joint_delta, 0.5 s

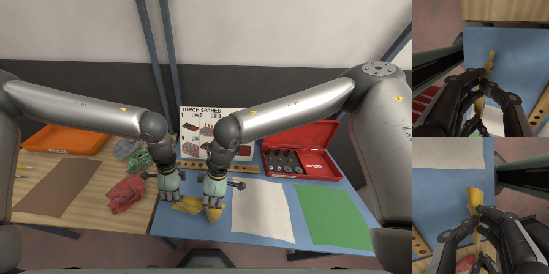R joints 106 19 -108 126 -62 15 24, 323 -20 149, -22 9 -97, -97 11 23, 0, tips 0 -11 146, 23 1 145, 0 6 148, -23 -1 146. L joints 109 32 -113 129 -66 17 0, 340 116 148, -22 -4 -97, 97 -10 -22, 0, tips 0 8 145, 23 1 145, 0 -8 149, -23 3 145. Torso joints 793. Base. Head 0 45. Camera 136 1 672, 70 0 -71, 0 -100 0

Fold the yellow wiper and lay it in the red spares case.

R468499469432508512428499t500511495i500500500m500491497r500497499 L467479477424504508441500t500490496i500499500m500511496r500502500 B500500500
